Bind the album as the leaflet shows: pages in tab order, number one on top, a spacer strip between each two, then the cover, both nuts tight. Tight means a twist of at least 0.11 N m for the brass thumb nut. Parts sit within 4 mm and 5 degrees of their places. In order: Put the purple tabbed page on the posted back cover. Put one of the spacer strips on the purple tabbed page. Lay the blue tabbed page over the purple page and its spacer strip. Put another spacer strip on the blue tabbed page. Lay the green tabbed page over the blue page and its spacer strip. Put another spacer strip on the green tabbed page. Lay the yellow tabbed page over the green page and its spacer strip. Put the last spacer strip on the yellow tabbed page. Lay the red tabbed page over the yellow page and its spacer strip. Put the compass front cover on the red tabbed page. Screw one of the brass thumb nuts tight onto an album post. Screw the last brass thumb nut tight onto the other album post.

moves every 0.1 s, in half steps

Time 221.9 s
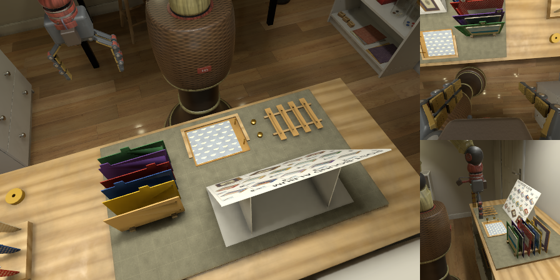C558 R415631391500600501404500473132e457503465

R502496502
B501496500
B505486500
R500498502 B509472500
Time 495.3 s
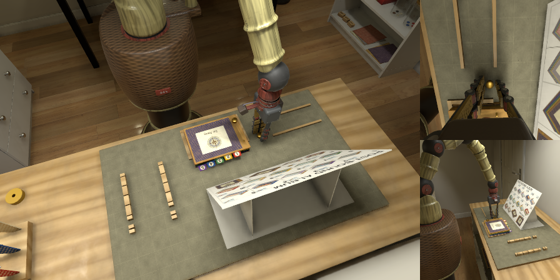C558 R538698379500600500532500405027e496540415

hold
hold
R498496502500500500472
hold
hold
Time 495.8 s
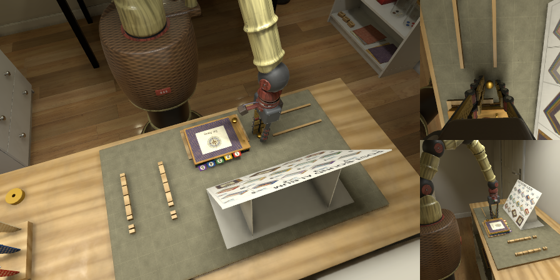C558 R538699379500600500532500405026e497540415

hold
hold
hold
hold
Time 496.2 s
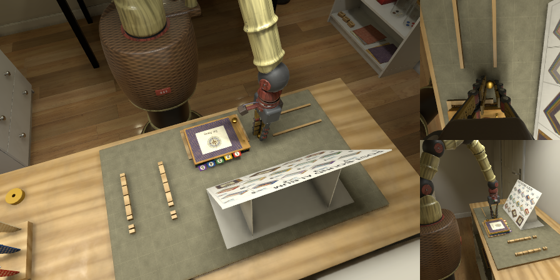C558 R538699379500600500532500405018e497541415

hold
hold
hold
R498492502
R496484501
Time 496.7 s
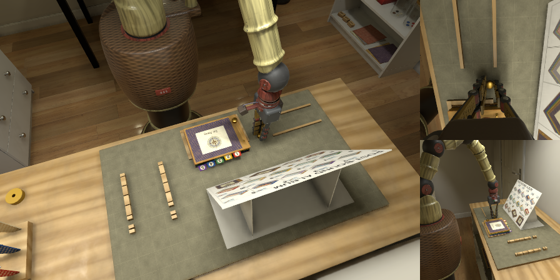C558 R538699379500600500532500405018e496540415

R492462499
R487440496
R476424488
R461424479
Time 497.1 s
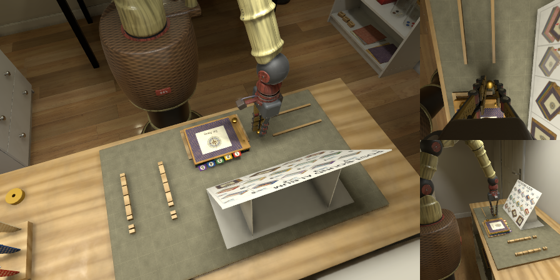C558 R535689378500600499532499405018e491533418

R444438468
R435458465
R442480470
R461490479
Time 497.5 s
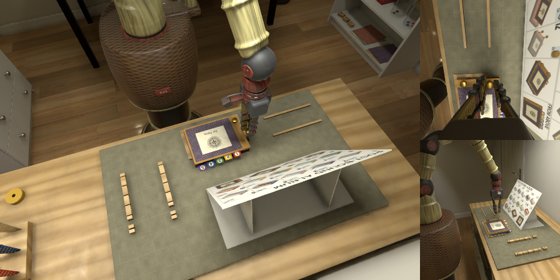C558 R524680371501600500532500405018e482527417

R481498491
hold
hold
hold
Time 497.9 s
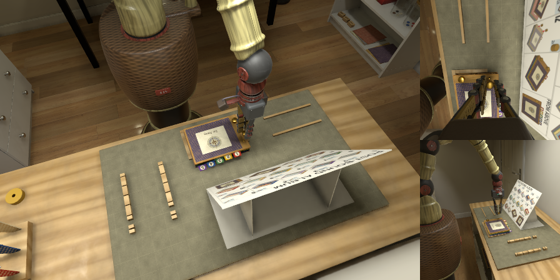C558 R522680370500600500532500405018e481527417

hold
hold
hold
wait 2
R498508502
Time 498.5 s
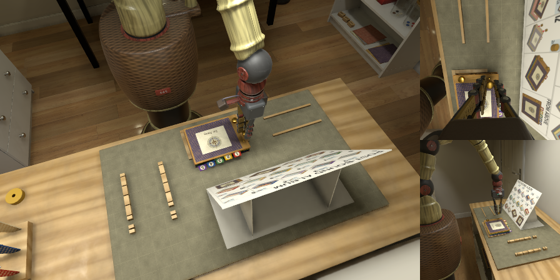C558 R522680370500600500532500405018e481527417

R497520504
R495534503
R498538502
R498530502
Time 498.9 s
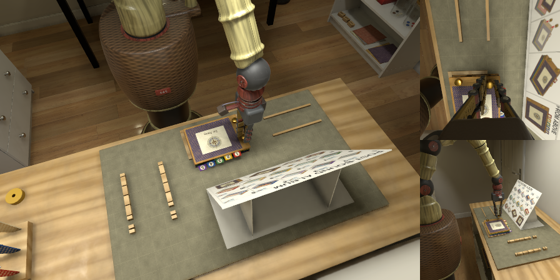C558 R522688370500600500532500405018e484531414

R498514502
R497502504
hold
hold
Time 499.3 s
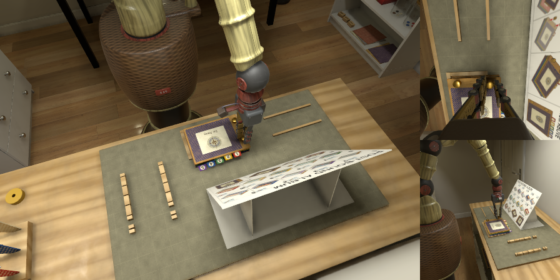C558 R522689370500600500532500405018e485532413

R498496500
hold
hold
hold
R498500502
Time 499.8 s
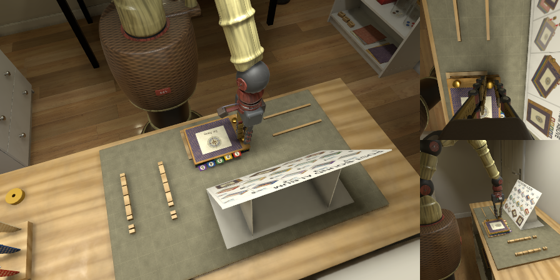C558 R522689370500600500532500405018e485532413

R498504502
R498506502
R498504502
R498504502
